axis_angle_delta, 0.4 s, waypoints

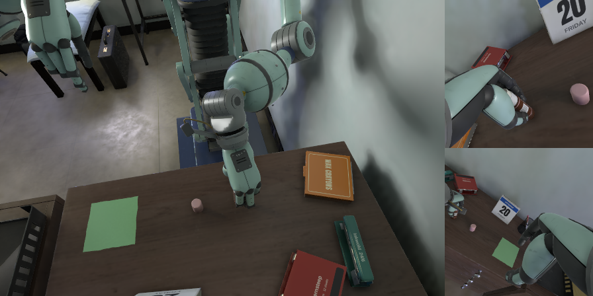R 487 -261 301, 0 0 -100, 100 0 0, 35, tips 15 12 124, 15 81 125, 6 43 75, -10 40 66. L 661 -9 41, 0 0 -100, -98 -22 0, 16, tips 15 -31 124, 24 -62 126, 6 -62 125, -10 -41 61. Camera 914 -48 598, -57 3 -82, 15 99 -7

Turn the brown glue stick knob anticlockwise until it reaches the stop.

right position: 1.4 -0.2 -1.3; rotation: 0.55 0.55 -0.63 6.1; gripper: 2.7; thumb: 0.0 0.4 0.0; index: -0.1 -0.5 0.0; middle: 0.0 0.0 0.0; ring: 0.0 0.0 0.0
left position: 0.0 -0.2 0.8; rotation: -0.96 0.29 0.00 0.3; gripper: 0.1; thumb: 0.2 -2.0 -0.7; index: -0.2 1.2 -0.4; middle: 0.0 0.8 -0.3; ring: 0.0 -0.1 -0.4
